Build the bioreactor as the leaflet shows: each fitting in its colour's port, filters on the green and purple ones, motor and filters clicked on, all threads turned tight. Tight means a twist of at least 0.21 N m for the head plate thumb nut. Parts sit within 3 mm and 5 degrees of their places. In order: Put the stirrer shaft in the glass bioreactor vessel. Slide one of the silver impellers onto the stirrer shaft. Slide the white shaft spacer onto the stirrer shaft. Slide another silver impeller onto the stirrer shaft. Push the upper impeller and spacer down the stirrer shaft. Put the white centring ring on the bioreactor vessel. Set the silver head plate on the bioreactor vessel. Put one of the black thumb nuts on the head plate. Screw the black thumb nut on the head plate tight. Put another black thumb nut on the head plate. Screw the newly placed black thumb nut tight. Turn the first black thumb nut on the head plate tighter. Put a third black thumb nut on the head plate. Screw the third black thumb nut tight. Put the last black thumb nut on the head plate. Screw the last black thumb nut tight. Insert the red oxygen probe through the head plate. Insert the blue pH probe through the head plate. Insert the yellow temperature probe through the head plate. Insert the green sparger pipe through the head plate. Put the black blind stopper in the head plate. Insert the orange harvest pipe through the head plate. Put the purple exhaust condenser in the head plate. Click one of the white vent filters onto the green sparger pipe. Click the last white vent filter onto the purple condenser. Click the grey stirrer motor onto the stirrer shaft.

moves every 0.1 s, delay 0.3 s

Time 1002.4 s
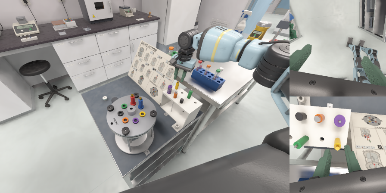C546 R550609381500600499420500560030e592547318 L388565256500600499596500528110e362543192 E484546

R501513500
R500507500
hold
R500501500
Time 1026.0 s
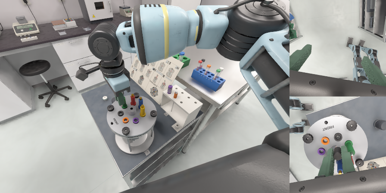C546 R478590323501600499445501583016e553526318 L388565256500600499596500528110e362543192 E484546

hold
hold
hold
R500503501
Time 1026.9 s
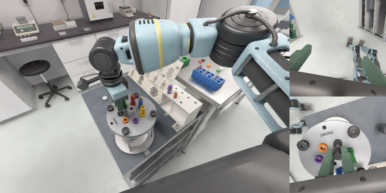C546 R478595323501600500445501584016e553528318 L388565256500600499596500528110e362543192 E484546

R500511500e498502500
R500514501
R500512501
R500511500
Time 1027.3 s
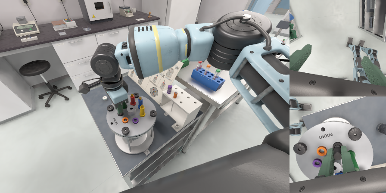C546 R477599323500600500445500584016e552531319 L388565256500600499596500528110e362543192 E484546

R500508500
hold
hold
R500509500
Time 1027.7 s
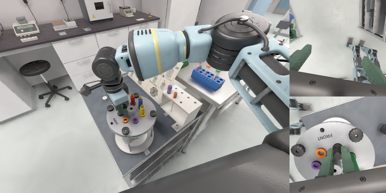C546 R477601323501600500445500584016e552531319 L388565256500600499596500528110e362543192 E484546

R500511500
R500511501
hold
R500508500
hold
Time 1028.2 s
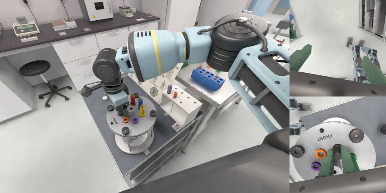C546 R477602323500600500445500584016e552532319 L388565256500600499596500528110e362543192 E484546

hold
R500504500
R500501500500500500514
R500500500
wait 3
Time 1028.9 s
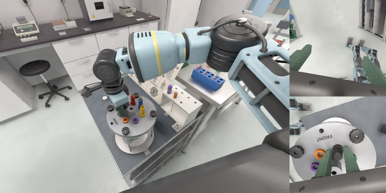C546 R478603323501600500445501584030e552532319 L388565256500600499596500528110e362543191 E484546

hold
R500494500
R500485500
R501474501500499500500
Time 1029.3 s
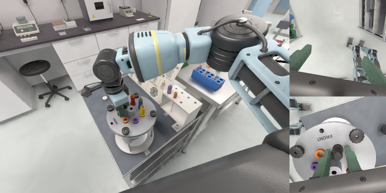C546 R478602323500600500445500584030e552532319 L388565256500600499596500528110e362543192 E484546

R505467504500498500500e507483497
R518465511500493500500e518483498
R531469519500488499500e531488499
R541480525500485500500e537494500
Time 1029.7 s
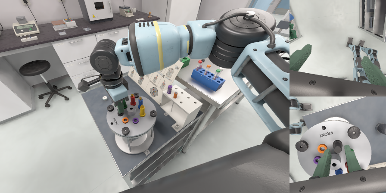C546 R478594323500600500444500583030e553529319 L388565256500600499596500528110e362543192 E484546

R546494528500483500500e542501500
R548506529499482499500
R547509528500482499500
R546513528500483500500
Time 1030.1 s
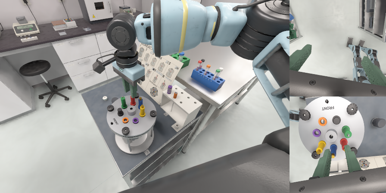C546 R492583332500600500430500571030e565524318 L388565256500600500596500528110e362543192 E484546

R546516528500483500500e535512495
R546519528500483500500e531511494
R545520527500483500500
R543523526500484499500
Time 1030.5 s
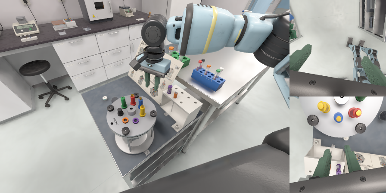C546 R513587344500600499414500550030e582529318 L388565256500600500596500528110e362543192 E484546

R542524526500484499500
R537522523501486500500
R530520518501489500500e512508496
R520516512500492500500
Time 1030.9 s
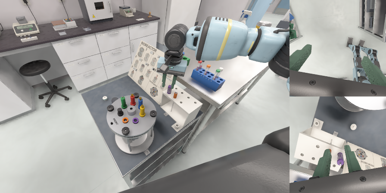C546 R532597356500600499404501527030e595535315 L388565256500600499596500528110e362543192 E484546

R510511507500495500500
R504506502
hold
hold
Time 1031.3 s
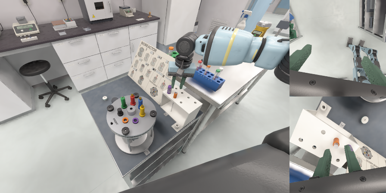C546 R544605363500600499401500512030e601540314 L388565256500600499596500528110e362543192 E484546

hold
R500506500
R501514499
R501524499500501500500
R500529500
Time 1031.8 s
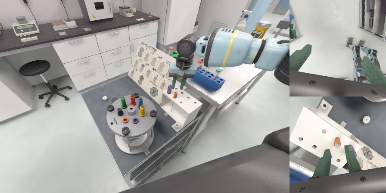C546 R544606363500600499401500511030e601541314 L388565256500600499596500528110e362543192 E484546

R500526500
R500518500
R500511500
R500505500
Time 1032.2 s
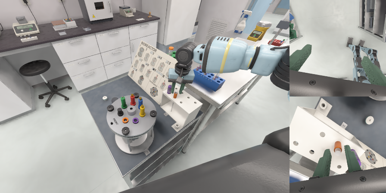C546 R545615363500600499401500512030e601545314 L388565256500600499596500528110e362543192 E484546

hold
hold
R500500499500500500477
hold
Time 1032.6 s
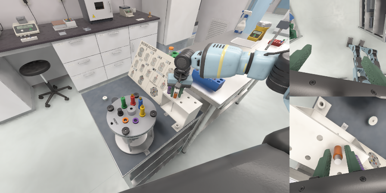C546 R545620363500600499401500512030e600548314 L388565256500600499596500528110e362543192 E484546

R500500500
hold
hold
hold
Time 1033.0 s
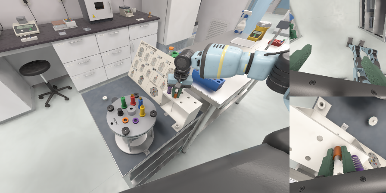C546 R545620363500600499401500512017e600548314 L388565256500600499596500528110e362543192 E484546

R500493500
R500484500e500490500
R500475500
R500470500
R500466500
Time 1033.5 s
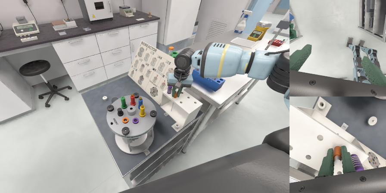C546 R545618363500600499401500512016e600547314 L388565256500600499596500528110e362543192 E484546

R500462500
R500461500
R500462500e499482498
R499461499e498481498
